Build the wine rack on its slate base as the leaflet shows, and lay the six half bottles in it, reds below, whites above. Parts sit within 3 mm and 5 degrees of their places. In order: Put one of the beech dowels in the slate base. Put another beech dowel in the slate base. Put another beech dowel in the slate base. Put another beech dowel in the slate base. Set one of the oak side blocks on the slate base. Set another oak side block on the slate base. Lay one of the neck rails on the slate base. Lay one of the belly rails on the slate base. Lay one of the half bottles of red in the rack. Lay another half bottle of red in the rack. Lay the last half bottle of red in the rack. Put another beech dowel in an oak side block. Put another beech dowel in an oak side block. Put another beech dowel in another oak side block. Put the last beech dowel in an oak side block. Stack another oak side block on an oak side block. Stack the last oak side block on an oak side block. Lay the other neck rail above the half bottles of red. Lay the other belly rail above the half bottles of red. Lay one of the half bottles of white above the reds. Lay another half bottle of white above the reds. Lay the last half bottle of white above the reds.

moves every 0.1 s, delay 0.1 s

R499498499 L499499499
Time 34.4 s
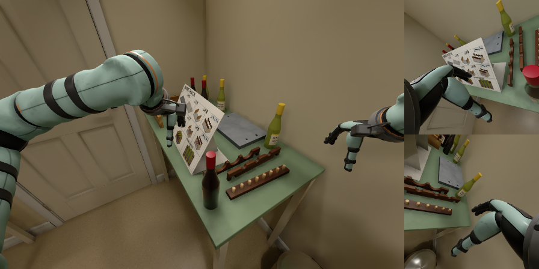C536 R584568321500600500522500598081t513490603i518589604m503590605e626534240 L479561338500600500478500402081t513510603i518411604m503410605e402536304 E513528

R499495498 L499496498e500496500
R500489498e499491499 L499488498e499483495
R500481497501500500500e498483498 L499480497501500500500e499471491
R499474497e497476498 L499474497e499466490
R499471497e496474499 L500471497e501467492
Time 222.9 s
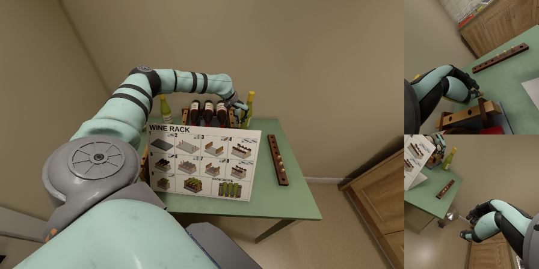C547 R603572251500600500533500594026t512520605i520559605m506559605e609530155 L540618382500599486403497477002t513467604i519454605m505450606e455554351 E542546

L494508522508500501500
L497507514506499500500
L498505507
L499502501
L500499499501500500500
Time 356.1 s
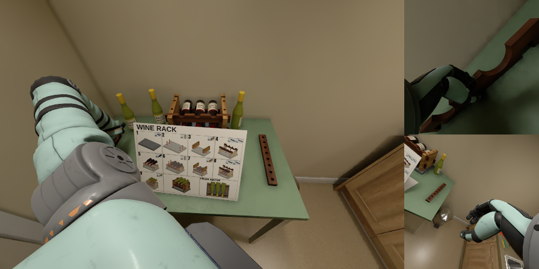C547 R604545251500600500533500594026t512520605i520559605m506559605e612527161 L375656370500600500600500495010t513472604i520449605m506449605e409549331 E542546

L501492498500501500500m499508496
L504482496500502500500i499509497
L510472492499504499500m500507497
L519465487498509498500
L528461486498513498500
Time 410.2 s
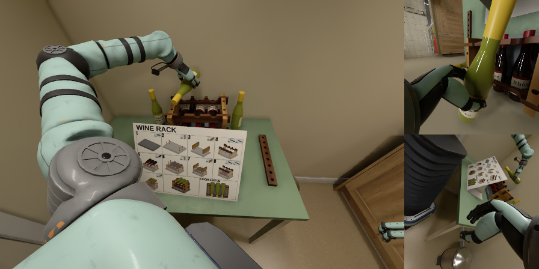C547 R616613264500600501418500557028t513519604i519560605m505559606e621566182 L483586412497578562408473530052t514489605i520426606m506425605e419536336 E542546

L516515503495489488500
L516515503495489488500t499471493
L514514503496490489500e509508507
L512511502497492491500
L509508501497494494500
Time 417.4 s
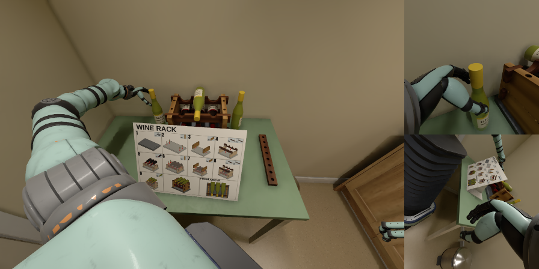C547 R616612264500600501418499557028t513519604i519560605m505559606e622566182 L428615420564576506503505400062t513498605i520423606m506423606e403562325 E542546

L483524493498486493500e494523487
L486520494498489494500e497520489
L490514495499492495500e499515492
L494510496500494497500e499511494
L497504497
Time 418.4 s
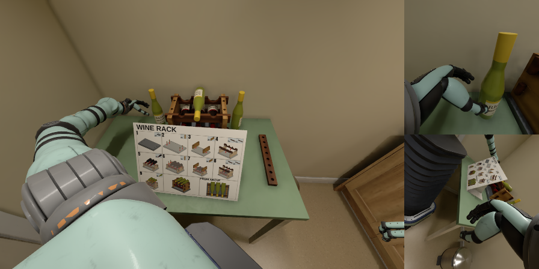C547 R616612264500600501418499557028t513519604i519560605m505559606e622566182 L420627418570568520527500404062t513498605i520423606m506423606e400575318 E542546

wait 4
L500498499
hold
hold
hold
L510504503500500499500t500507500i500493500m500494500
L520511507e514518508
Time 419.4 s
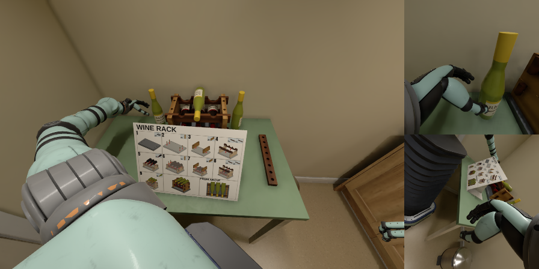C547 R616612264500600501418499557028t513519604i519560605m505559606e622566182 L421628418571568519527500404063t513498605i520423606m506423606e401575318 E542546

L522515507e516522507
L520515505500500500500
L515512503
L510508501
L506503500
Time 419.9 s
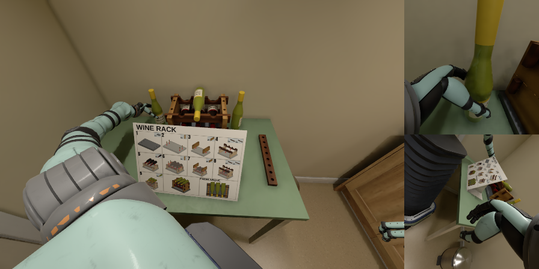C547 R616612264500600501418499557028t513519604i519560605m505559606e621566182 L431636422571568519526499404076t513505605i520416606m506417606e408583321 E542546

L501499499500500500500
hold
hold
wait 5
L499499499
hold
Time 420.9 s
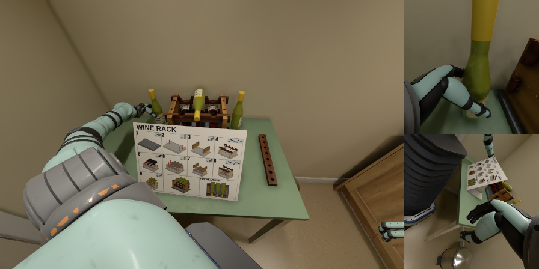C547 R616612264500600501418499557028t513519604i519560605m505559606e622566182 L432637422571568519526499404076t513505605i520416606m506417606e409584322 E542546

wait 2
Lt500496500i500504500m500504500
hold
Lt500496500m500504500
Lt500497500i500503500m500504500
Lt499497500i500503500m500504500
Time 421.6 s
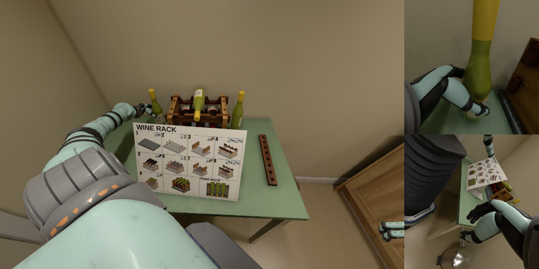C547 R616612264500600501418499557028t513519604i519560605m505559606e622566182 L431637422571568519526499404068t513501605i520420606m506421606e409585322 E542546

Lt499497500i500503500m500505500
Lt500497500i500503500m500505500
Lt500497500i500503500m500505500
Lt500497500i500503500m500500499
Lt500497500i500503500
Lt500497500i500503500m500499500
Lt500497499i500503499
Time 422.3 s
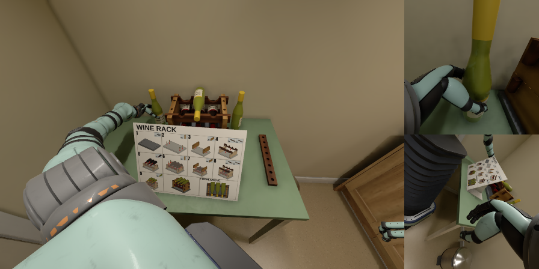C547 R616612264500600501418499557028t513519604i519560605m505559606e621566182 L431637422571568519526499404056t513494605i520427606m506425605e409585322 E542546

Lt500497500i500499500
Lt500497500i500501500m500503500
Lt501485499i499507500m500509499
Lt502474496i499514499m499514497
L500491499t502471495i499515499m499515497
L501480499502501502500t502469493i499517498m499517496
L503468499505504505500t504469493m500517497
L506459498507507509500
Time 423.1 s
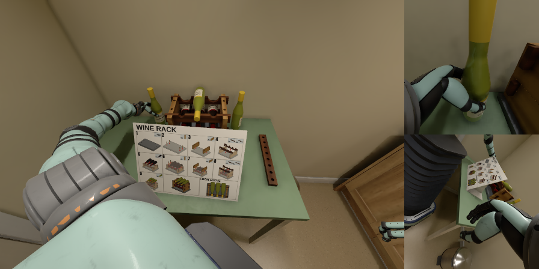C547 R616612264500600500418500557028t513519604i519560605m505559606e622566181 L432633422570569519525502403051t510492604i520429605m505427605e408582321 E542546

L509456498509508512500
R501499497 L511457498510509512500
L512459498510510512500
L512462497510510513500
L511466496510510513500
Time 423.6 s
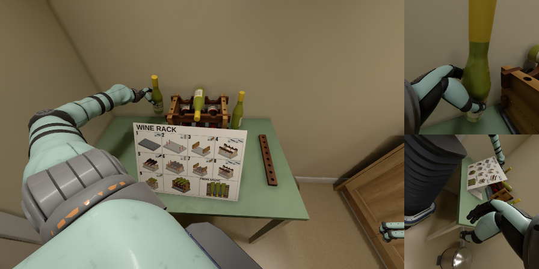C547 R616612264500600501418499557028t513519604i519560605m505559606e622566182 L437613422556580522506522403051t511492605i520429605m505428605e400567320 E542546

L511470495509510512500e497478500
L511473494509511512500e498482500
L510476492509511512500
L510481490509511512500
L511483490509512512500
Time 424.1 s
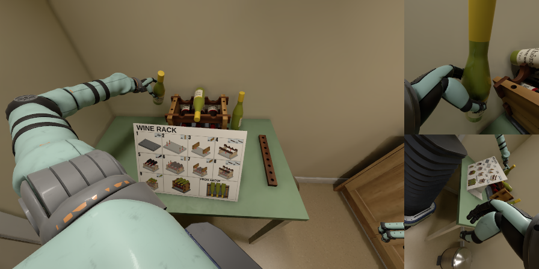C547 R616613264500600501418499557028t513519604i519560605m505559606e622566182 L442601420540587527480537409051t512493605i520429605m505428605e398556319 E542546

L510487489509512512500
L510490489509512511500
L510491489509512511500
L509492488509513511500
L509493488508513510500
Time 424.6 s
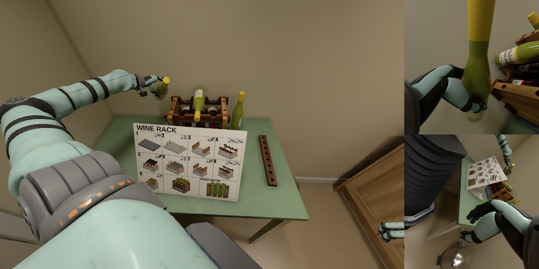C547 R616613264500600501418500557028t513519604i519560605m505560606e622566182 L448597416527590535451544425051t513493605i520429605m505429605e396556317 E542546

L510493489508513510500
L511493490509513511500
L510494491509513511500
L511492492509513510500
L511492494508513510500
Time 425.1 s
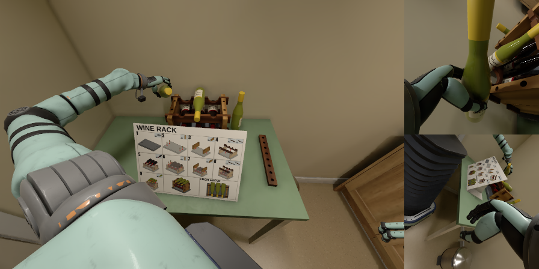C547 R616613264500600501418500557028t513519604i519560605m505559606e622566182 L453595412518588544426542447051t514493605i520429605m505429605e395562315 E542546

L512492495508513511500
L513493497509512511500e505500507
L515494499509512511500e507498510
L516495500508512511500
L518497501508512512500t499468493m500514497
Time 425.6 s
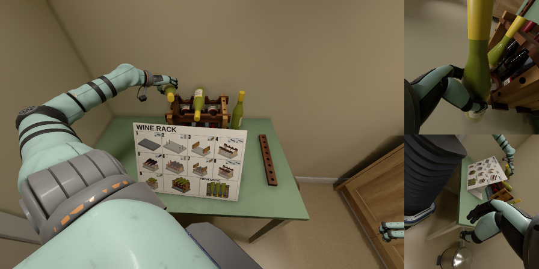C547 R616612264500600501418500557028t513519604i519560605m505559606e622566182 L460593412512583554409530473051t515493605i520429605m505429605e398563318 E542546

L519501502508512512500
L520504503508511512500
L520506504507510512500
L519506503506509511500
L516505502505508509500
